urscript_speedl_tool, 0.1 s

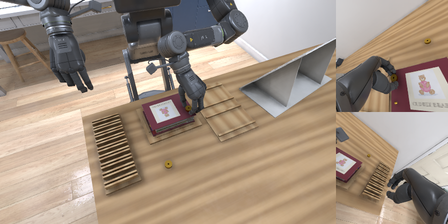R -241 358 387, 0 100 0, 32 0 -95, 10, tips 15 34 124, 24 59 125, 7 59 125, -10 40 66, -22 39 60. L 74 493 409, 2 100 -2, -68 2 74, 24, tips 15 -27 124, 24 -66 126, 6 -66 125, -10 -40 66, -21 -39 59. Base. Camera 556, 0 79 62, 100 0 0

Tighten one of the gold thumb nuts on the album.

speedl(in_tool([0.000, 0.000, 0.000, 0.00, 0.00, 0.00]), a=5) # right
rq_move(229) # right
set_thumb([0.000, 0.000, 0.000]) # right
set_index([0.000, 0.000, 0.000]) # right
set_middle([0.000, 0.000, 0.000]) # right
set_ring([0.000, 0.000, 0.000]) # right
set_little([0.000, 0.000, 0.000]) # right
speedl(in_tool([0.000, 0.000, 0.000, 0.00, 0.00, 0.25]), a=5) # left
rq_move(211) # left
set_thumb([0.000, 0.000, 0.000]) # left
set_index([0.000, 0.000, 0.000]) # left
set_middle([0.000, 0.000, 0.000]) # left
set_ring([0.000, 0.000, 0.000]) # left
set_little([0.000, 0.000, 0.000]) # left
set_base([0.000, 0.000, 0.00])
